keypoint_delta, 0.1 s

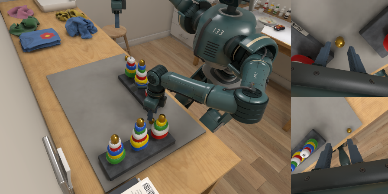R -117 445 1000, 0 100 1, -11 -1 99, 35. L 69 638 564, 0 100 0, 43 0 90, 40. Base. Camera 700, 4 69 72, 100 -6 0

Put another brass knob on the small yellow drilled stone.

R500500500 L501521500 B500500500
